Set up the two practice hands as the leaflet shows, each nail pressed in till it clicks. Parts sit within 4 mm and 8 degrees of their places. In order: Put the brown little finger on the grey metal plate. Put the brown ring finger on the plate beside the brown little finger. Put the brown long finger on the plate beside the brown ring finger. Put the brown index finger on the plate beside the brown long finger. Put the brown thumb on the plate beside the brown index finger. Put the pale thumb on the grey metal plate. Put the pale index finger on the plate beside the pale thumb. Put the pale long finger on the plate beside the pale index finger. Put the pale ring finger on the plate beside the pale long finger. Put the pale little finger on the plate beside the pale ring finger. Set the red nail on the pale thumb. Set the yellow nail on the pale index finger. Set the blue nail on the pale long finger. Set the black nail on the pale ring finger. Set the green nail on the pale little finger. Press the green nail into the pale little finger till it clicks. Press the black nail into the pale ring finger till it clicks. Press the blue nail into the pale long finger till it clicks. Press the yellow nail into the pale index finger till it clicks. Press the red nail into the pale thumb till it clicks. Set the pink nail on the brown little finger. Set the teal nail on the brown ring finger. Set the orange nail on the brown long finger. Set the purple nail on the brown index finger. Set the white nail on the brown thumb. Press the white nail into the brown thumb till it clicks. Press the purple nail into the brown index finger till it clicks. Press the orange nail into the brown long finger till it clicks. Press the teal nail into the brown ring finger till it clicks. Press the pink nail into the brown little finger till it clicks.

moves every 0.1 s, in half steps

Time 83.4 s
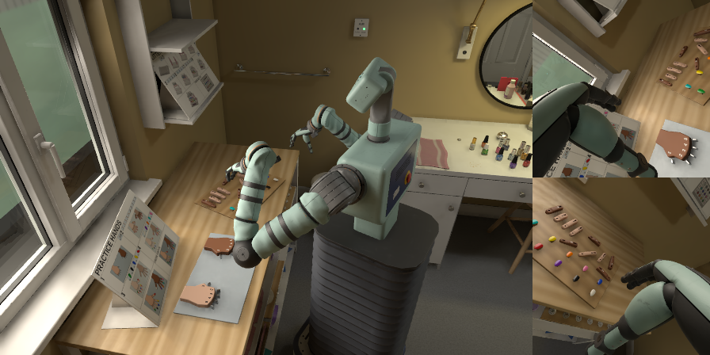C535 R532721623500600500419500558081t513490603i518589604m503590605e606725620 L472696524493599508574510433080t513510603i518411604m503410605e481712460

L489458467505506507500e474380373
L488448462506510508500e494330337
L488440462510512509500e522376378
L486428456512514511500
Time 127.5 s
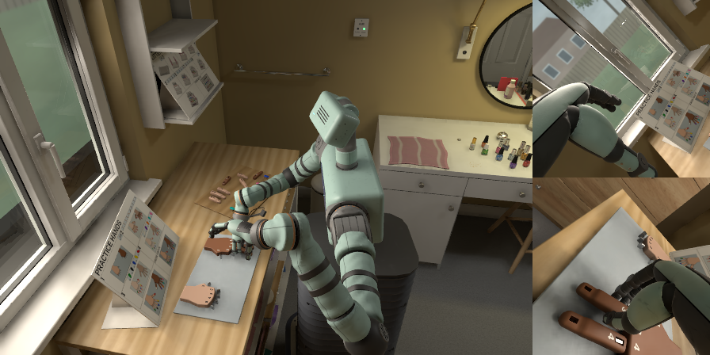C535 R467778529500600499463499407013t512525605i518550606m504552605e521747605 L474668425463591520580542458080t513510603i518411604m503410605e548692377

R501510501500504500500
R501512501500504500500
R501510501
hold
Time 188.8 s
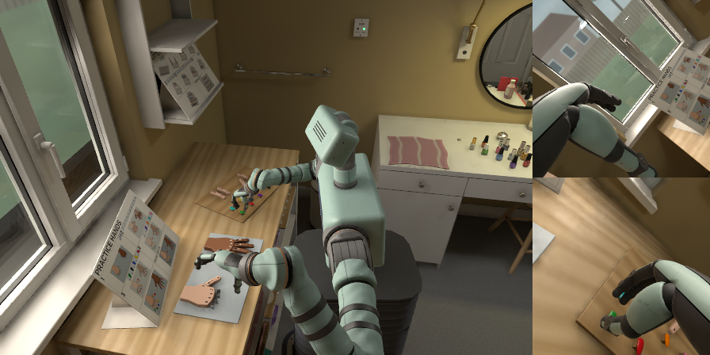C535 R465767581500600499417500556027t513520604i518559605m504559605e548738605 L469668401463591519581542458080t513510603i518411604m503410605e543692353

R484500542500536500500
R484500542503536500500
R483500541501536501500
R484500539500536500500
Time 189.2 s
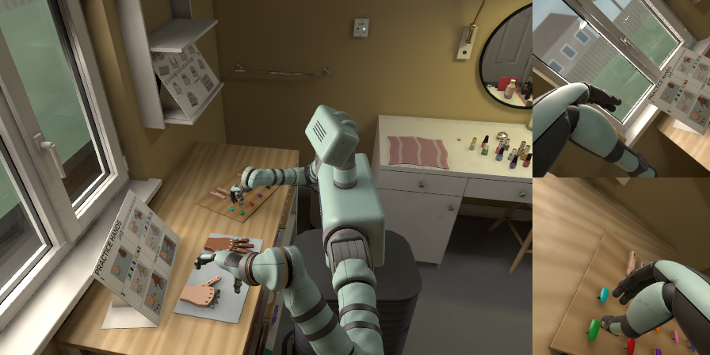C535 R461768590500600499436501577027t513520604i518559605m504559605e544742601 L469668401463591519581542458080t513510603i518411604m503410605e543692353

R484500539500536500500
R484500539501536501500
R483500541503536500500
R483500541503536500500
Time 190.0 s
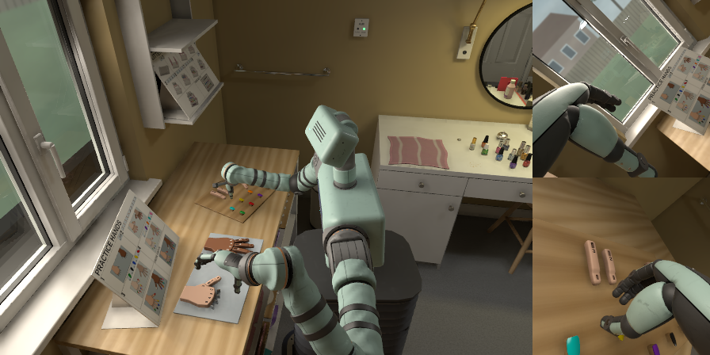C535 R452769608500600499487501599027t513520604i518559605m504559605e528746592 L468668401463591519581542458080t513510603i518411604m503410605e543692353

R483500541501538501500
R484500539501536501500
R483498541503536500500
R483500541501536499500
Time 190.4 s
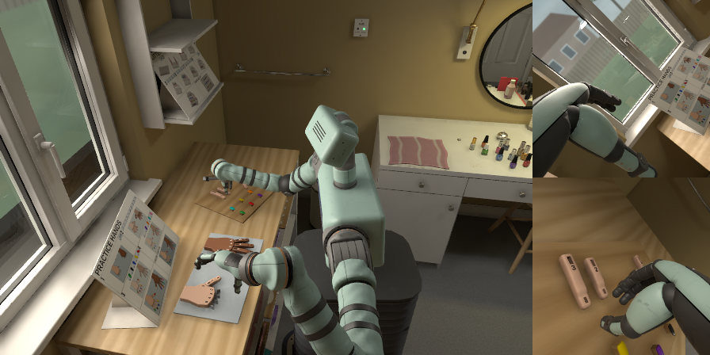C535 R448770617501600500516500599027t513520604i518559605m504559605e518744588 L469668401463591519581542458080t513510603i518411604m503410605e543692353

R483500541501536501500
R483500541501534501500
R484500539501534501500
R485498535501530501500
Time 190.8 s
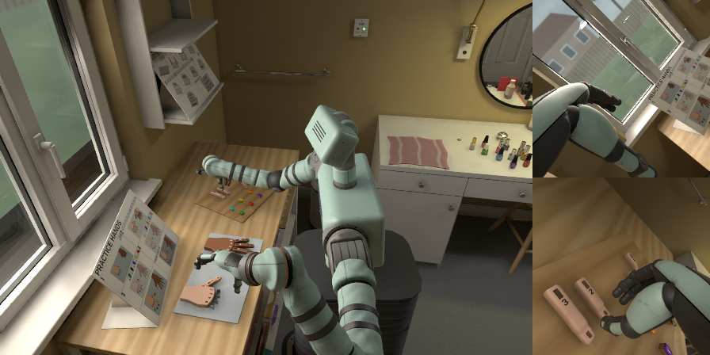C535 R444771626501600500542500591027t513520604i518559605m504559605e507738586 L468668401463591519581542458080t513510603i518411604m503410605e543692353

R488496529501526501500
R491496522501520501500
R495498514501512501500
R501498508501506501500
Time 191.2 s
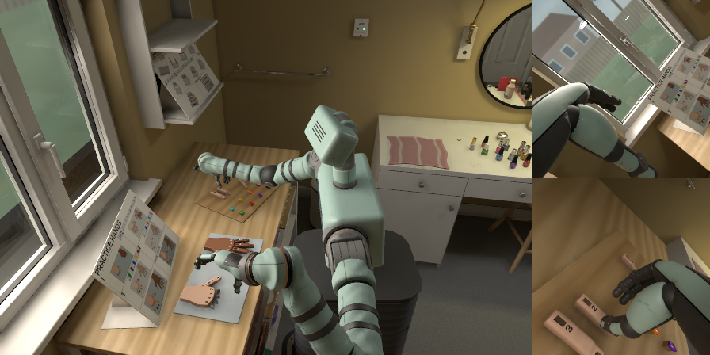C535 R442771630500600500554500584027t513520604i518559605m504559605e500731586 L468669401463591519581542458080t513510603i518411604m503410605e543692353

hold
R501496501
hold
R503498500t500502500i499498500m500498500
R503508500t500504499
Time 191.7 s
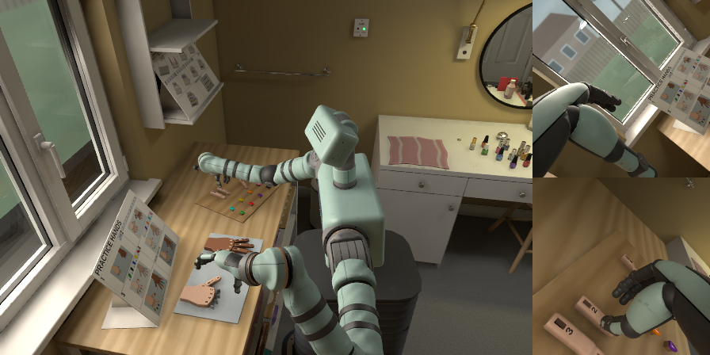C535 R441771630500600500554500584025t513520604i518558605m504558605e500731586 L468668401463591519581542458080t513510603i518411604m503410605e543692353

R501520499t500502500
R501530499t500503500i500498500
R503534497t500500501i500499500e499496504
R501528499
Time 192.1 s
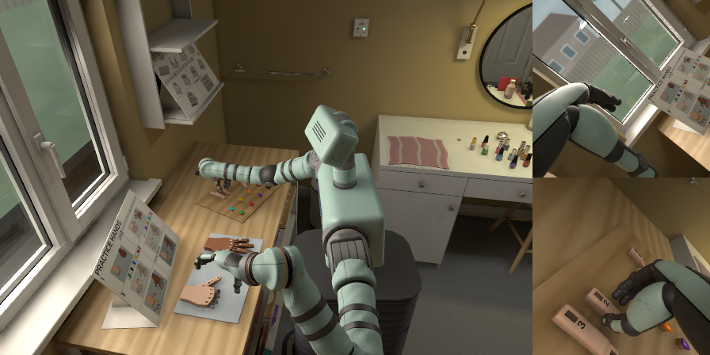C535 R441778630500600501554499584021t513523605i517556605m504557605e500730586 L468668401463591519581542458080t513510603i518411604m503410605e543692353

R503520500497500500500t500499500i500501500
R503510500
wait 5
R501498499
hold
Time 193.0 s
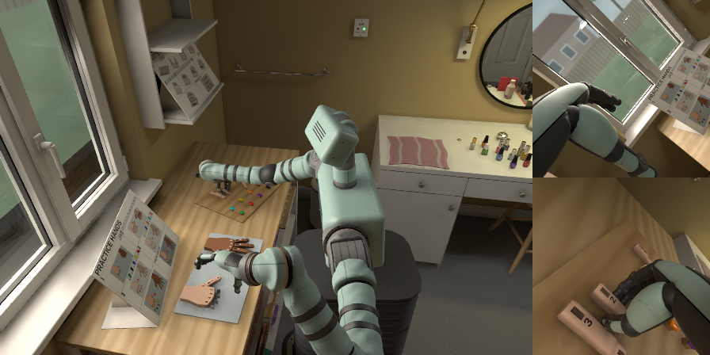C535 R441781629500600499554500584022t513522604i517557605m504557605e500730586 L469668401463591519581542458080t513510603i518411604m503410605e543692353

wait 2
Rt500505500i500495500m500495500
R503496500
Rt500505500i500495500m500495500
Rt499500500i500495500m500494500
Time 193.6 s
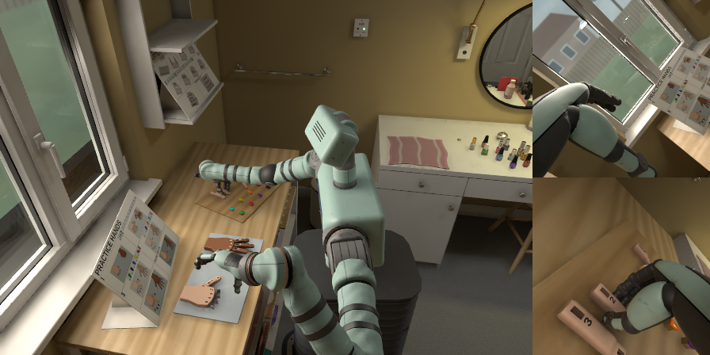C535 R441781629500600499554500584015t513525605i517553606m504553606e500730586 L468668401463591519581542458080t513510603i518411604m503410605e543692353

Rt500503499i500498499m500499499
Rt501508498i500496499m500499499
Rt501513496i500495498m500498498
hold
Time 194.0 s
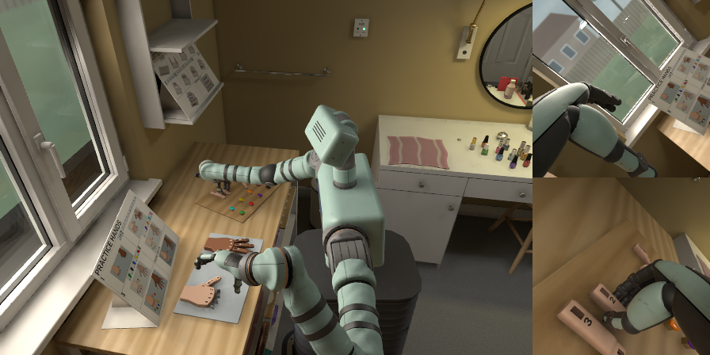C535 R441781629500600499554500584014t513526604i518552605m504552605e500730586 L468668401463591519581542458080t513510603i518411604m503410605e543692353

Ri500493498m500495498
Rt501510497
hold
hold
R503484500
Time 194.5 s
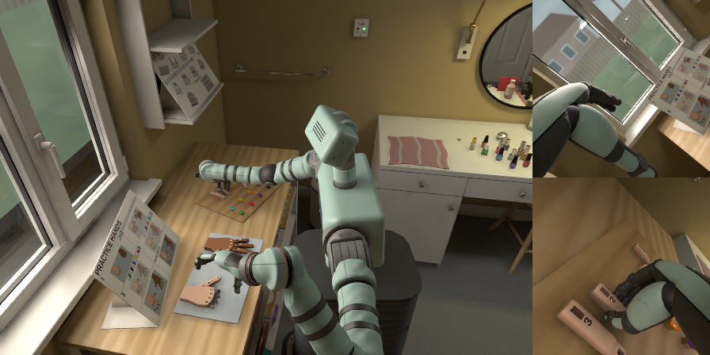C535 R441781629500600499554500584013t513527604i518552605m504552605e500730586 L469668401463591519581542458080t513510603i518411604m503410605e543692353

R504470498500498500500
R508460494500492500500
R513454488500486500500
R528464471500476500500
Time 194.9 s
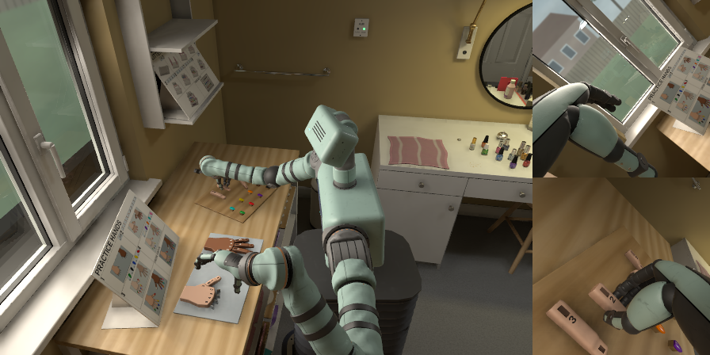C535 R443773628500600499549501587013t513527604i518552605m504552605e503734587 L468668401463591519581542458080t513510603i518411604m503410605e543692353

R543476455500468500500
R551486449500466500500e564566473
R550494443501466499500e562558472
R540498437501466499500
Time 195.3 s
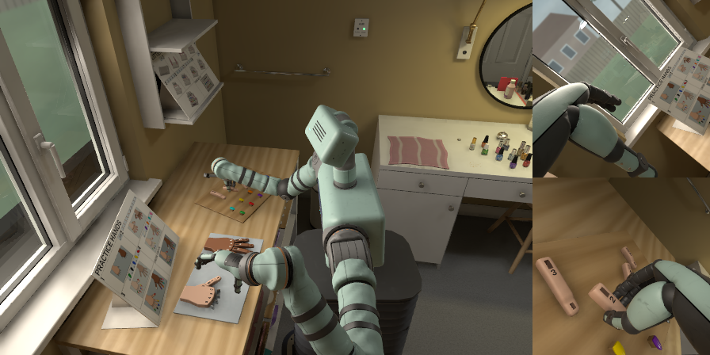C535 R453769617499600500525500597013t513527604i518552605m504552605e518748582 L469668401463591519581542458080t513510603i518411604m503410605e543692353

R524502433499466499500
R503508430499464499500
R483510432499464499500e511504502
R465510440499466499500e494490513
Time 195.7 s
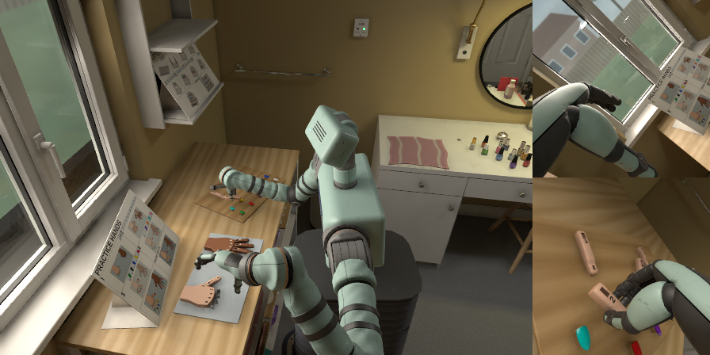C535 R454771602499600500498500600013t513527604i518552605m504552605e525752580 L469668401463591519581542458080t513510603i518411604m503410605e543692353

R456510450499466499500
R455508460499470499500
R461506471499476501500
R470504479499482501500
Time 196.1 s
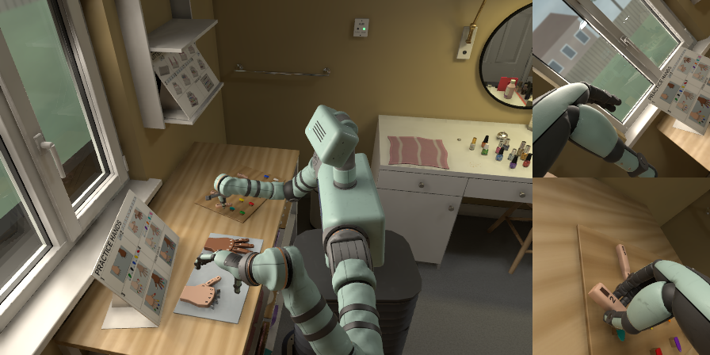C535 R444773592500600501476499597013t513527604i518552605m504552605e521748584 L468669401463591519581542458080t513510603i518411604m503410605e543692353

R479502487499486501500
R490500494
hold
hold
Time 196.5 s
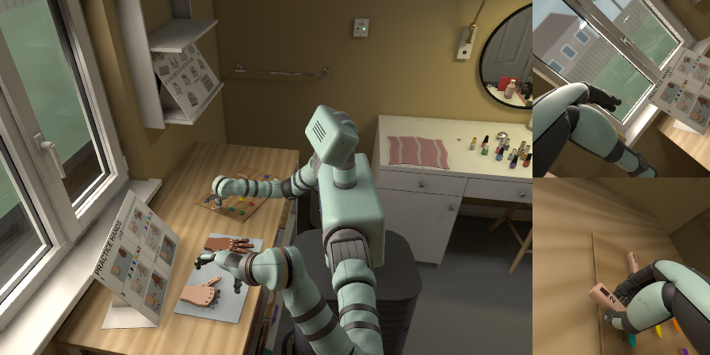C535 R441774591500600500470500595013t513527604i518552605m504552605e519747585 L469669401463591519581542458080t513510603i518411604m503410605e543692353

hold
B498498504
Ri499492497 B493490516
B486479533
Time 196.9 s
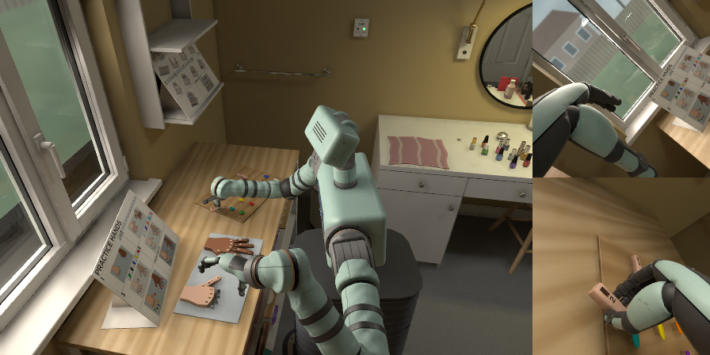C535 R439774588500600501467499594013t513526604i518552605m504552605e519747586 L473669399462591518582542461080t513510603i518411604m503410605e547692354

B480469547
R509498511 B476462557
B474458563
B474458564
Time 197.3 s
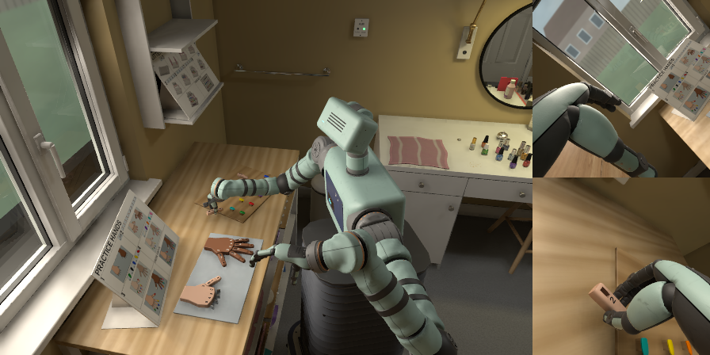C535 R435774583499600500451500587013t513526604i517551605m504552605e514747593 L503668404459591511587542476080t513510603i518411604m503410605e580692369

B476462559
B480468549
B486477535
B492488518
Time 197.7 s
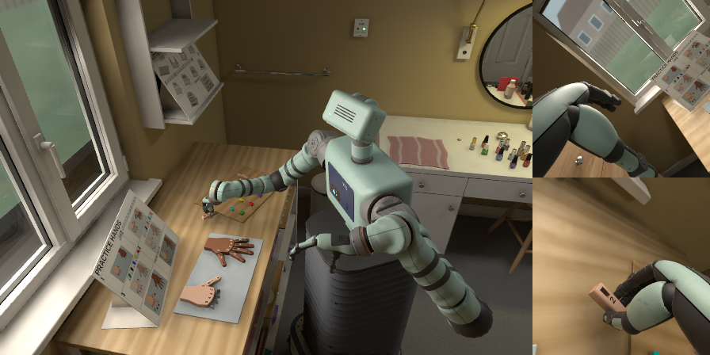C535 R431774578499600499439500580013t513526604i517551605m504552605e507747598 L522668410458591505590542488080t513510603i518411604m503410605e607692388

hold
hold
hold
hold
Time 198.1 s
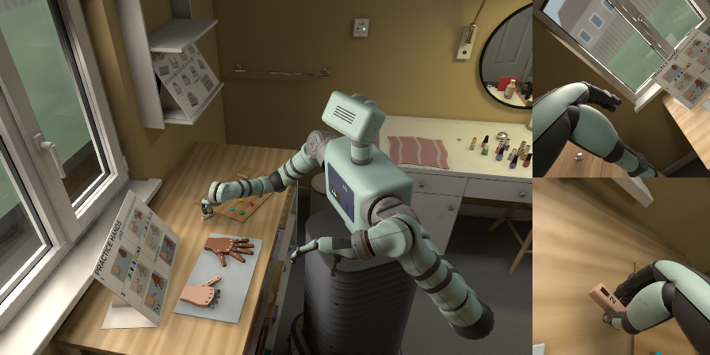C535 R431774577500600500439500579013t513526604i517551605m504552605e507747599 L522669408458591506590542489080t513510603i518411604m503410605e609692389

hold
hold
hold
hold
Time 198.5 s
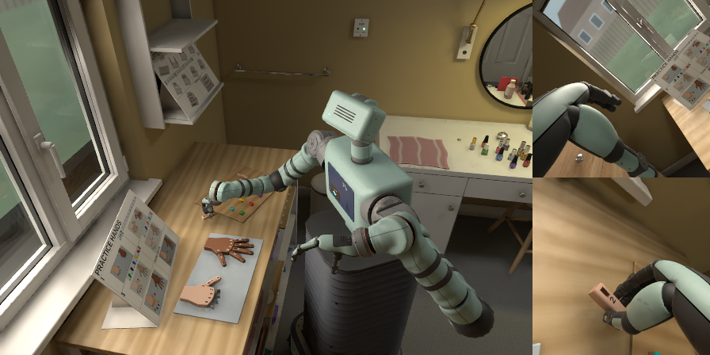C535 R431774577500600500439500579013t513526604i517551605m504552605e507747599 L522668409458591505590542489080t513510603i518411604m503410605e609692389

hold
hold
hold
hold
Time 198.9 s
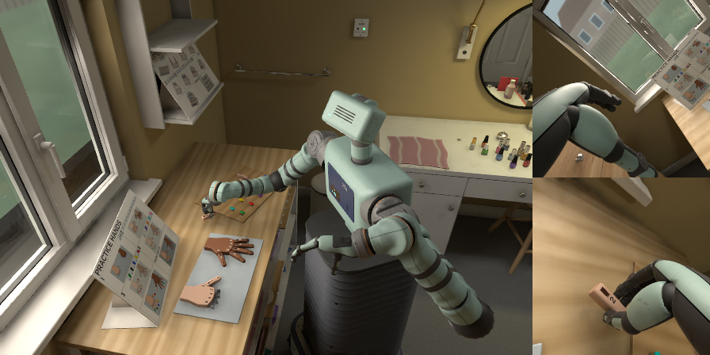C535 R431774577500600500439500579013t513526604i517551605m504552605e507747599 L522669408458591505590542489080t513510603i518411604m503410605e609692389

hold
hold
hold
R501508501
R501518501
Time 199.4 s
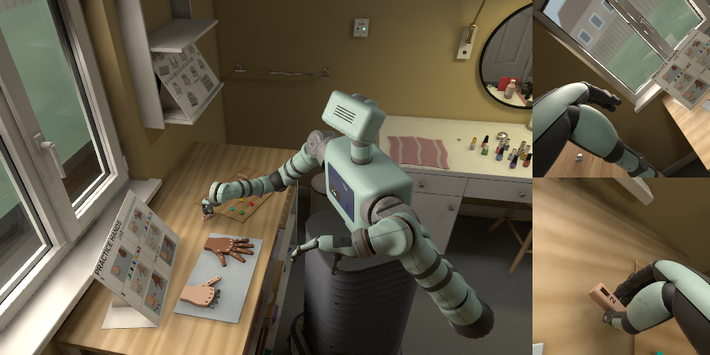C535 R431776577500600500439500579013t513526604i517551605m504552605e507747599 L522669408458591505590542489080t513510603i518411604m503410605e609692389

R501526501
R500530503
R501524501
R503516503
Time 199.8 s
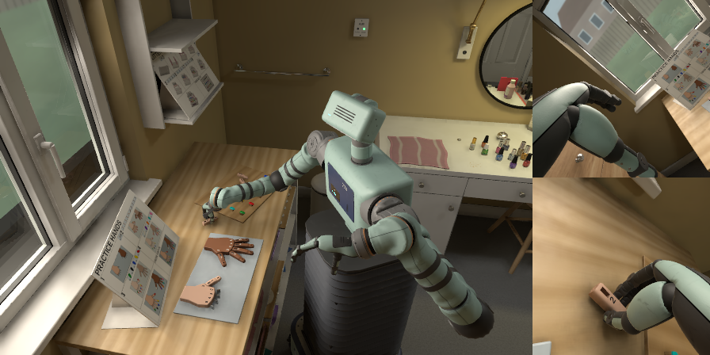C535 R431782577500600500439500579013t513526604i517551605m504552605e508747600 L522669408458591505590542489080t513510603i518411604m503410605e609692389

hold
R501500501
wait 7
Rt500505499i500497499m500498499
Rt501500500i500499500m500499500
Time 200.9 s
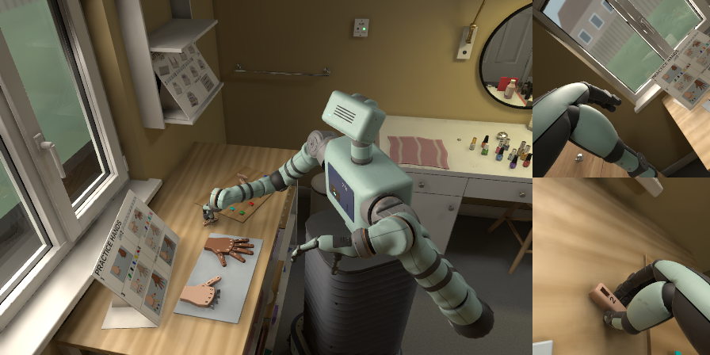C535 R431783577500600500439500579013t513526604i517552605m504552605e508747600 L522669408458591505590542489080t513510603i518411604m503410605e609692389

Rt500499500i500501500m500501500
Rt500499500i500502500m500502500
Rt500498500i500502500m500503500
Rt500498500i500503500m500503500
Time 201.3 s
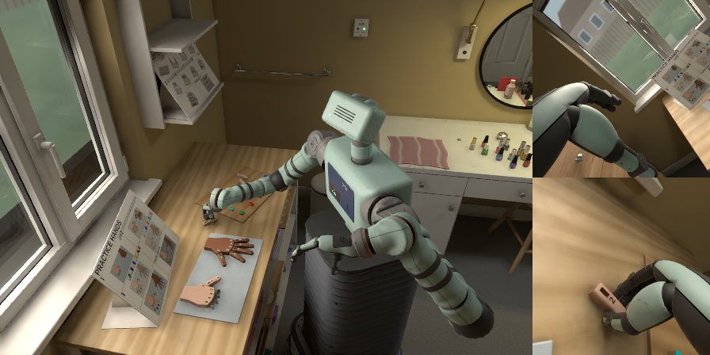C535 R431783577500600500439500579017t513524605i518554605m504554605e508747600 L522669408458591505590542489080t513510603i518411604m503410605e609692389

Rt500495500i500506500m500507500
hold
R500498503i500504500
Rt500498500
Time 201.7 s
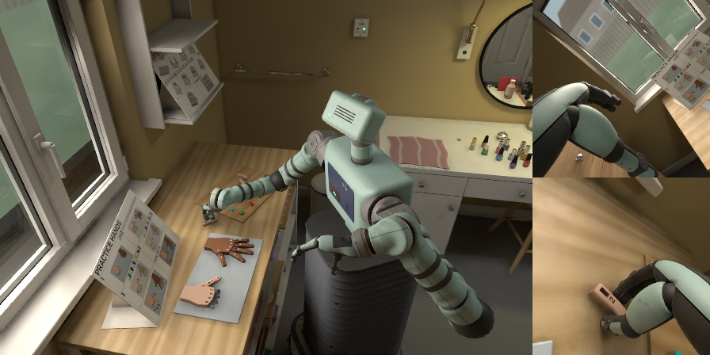C535 R431783577500600500439500579028t513519605i518559605m504560605e508747600 L522669408458591505590542489080t513510603i518411604m503410605e609692389

hold
hold
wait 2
R501492501
R503480503
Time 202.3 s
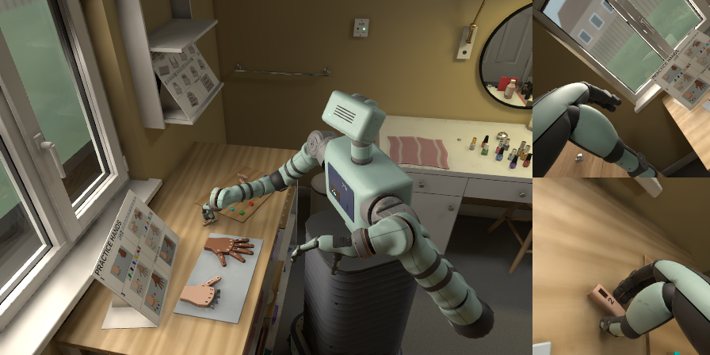C535 R431782578500600500439500579029t513518605i518560605m504561605e508747600 L522669408458591505590542489080t513510603i518411604m503410605e609692389

R503468503
R503460500e494496498
R503466500500490500500
R501482501500474500500
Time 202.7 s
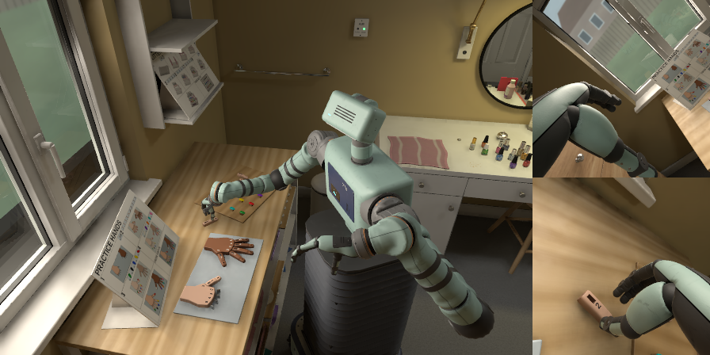C535 R431775577499600500434500575030t513518605i518560605m504561605e507746601 L522669408458591505590542489080t513510603i518411604m503410605e609692389

R500494503500454500500
R500498503500432500500
R500498503499416499500
R503498503499406499500
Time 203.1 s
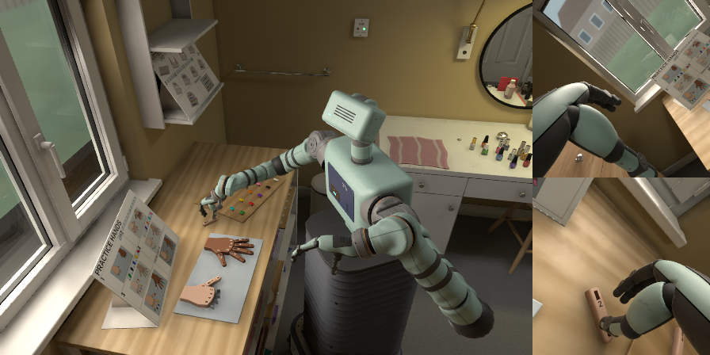C535 R431775577500600501405500530030t513518605i518560605m504561605e510738617 L522668409458591505590542489080t513510603i518411604m503410605e609692389

R503498503497402500500
R501496501497400500500
R500496503497400500500
R500496503497400500500
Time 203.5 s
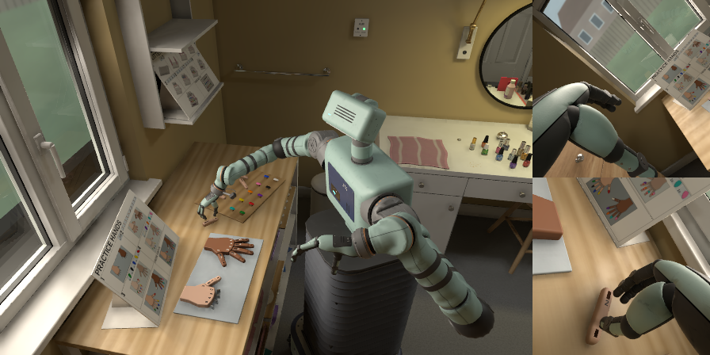C535 R431775577501600501411501455030t513518605i518560605m504561605e511725630 L522668409458591505590542489080t513510603i518411604m503410605e609692389

R499496504497402500500
R497496503497402500500
R499494501497402500500e461512463
R500494500497402500500
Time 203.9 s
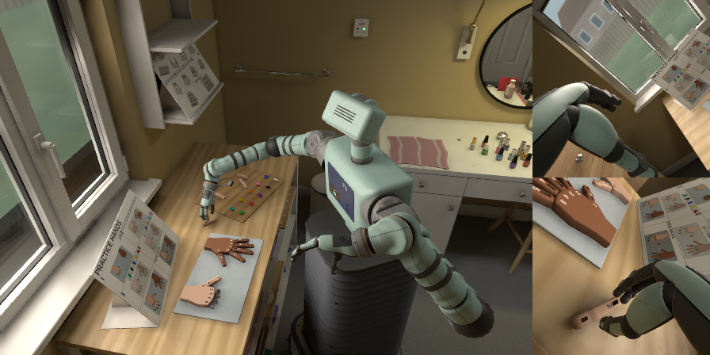C535 R431775578500600501465501406030t513518605i518560605m504561605e505721628 L522668409458591505590542489080t513510603i518411604m503410605e609692389

R501496499499400499500
R501496499499400499500
R501496499499408499500
R501496499501420499500
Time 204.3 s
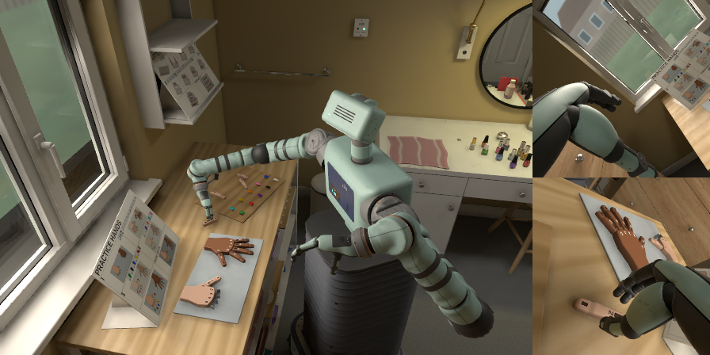C535 R431775578500600499536499407030t513518605i518560605m504561605e491720613 L522669409458591505590542489080t513510603i518411604m503410605e609692389

R501496499503438500500
R503496500503460500500
R503496500501478499500
hold
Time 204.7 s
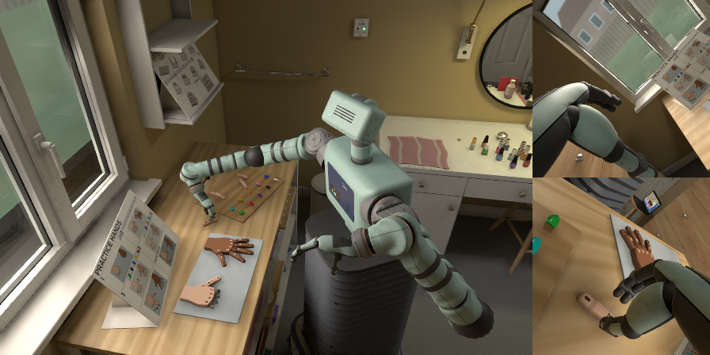C535 R431775578501600500559499420030t513518605i518560605m504561605e484718604 L522668409458591505590542489080t513510603i518411604m503410605e609692389

hold
hold
R503506500
R503516500500502503500
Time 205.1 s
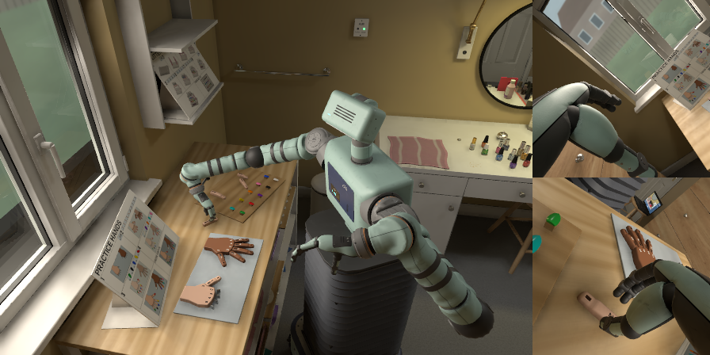C535 R431776577501600500559499419030t513518605i518560605m504561605e484718603 L522668409458591505590542489080t513510603i518411604m503410605e609692389

R500522500
R500526500
R503522500
R503514500
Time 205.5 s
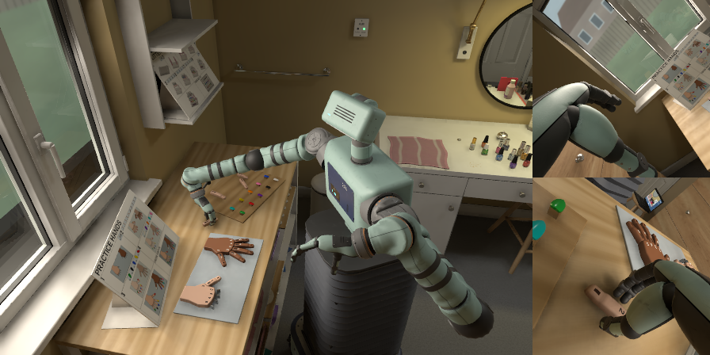C535 R431782577500600500559500419030t513518605i518560605m504561605e484720600 L522669409458591505590542489080t513510603i518411604m503410605e609692389

R503506500
hold
R503498503
hold
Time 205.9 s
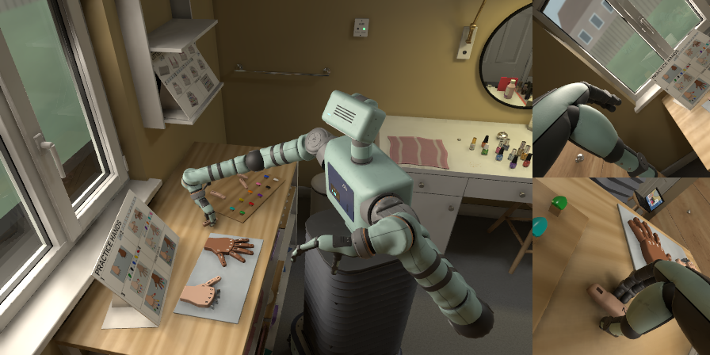C535 R431783577500600500559500419030t513518605i518560605m504561605e484721600 L522668409458591505590542489080t513510603i518411604m503410605e609692389

Rt500504500i500497500m500497500
Rt500506500i500495500m500495500
Ri500495500m500495500
Rt500505500i500495500m500495500
